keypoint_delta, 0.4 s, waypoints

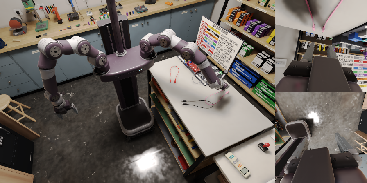R -546 857 516, 0 100 0, -93 0 -36, 94. L 596 886 741, 67 61 43, -53 -2 85, 46. Base. Camera 978, -6 78 63, 100 8 0

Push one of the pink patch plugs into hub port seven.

R500500500 L518551513504498500503497499 B500500500
